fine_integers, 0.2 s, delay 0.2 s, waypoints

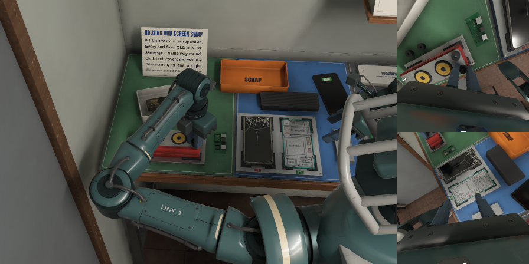R 349 -29 136, 30 51 -81, 86 -51 -1, 57. L 421 301 69, 1 -1 -100, -79 -61 0, 16. Base. Camera -308 417 1010, 62 -11 -77, -17 -98 0
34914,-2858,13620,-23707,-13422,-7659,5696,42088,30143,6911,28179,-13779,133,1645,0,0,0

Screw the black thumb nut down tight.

34885,-2909,13599,-23706,-13413,-7669,5696,42102,30108,6999,19320,-24886,-6,674,-5,-3,0
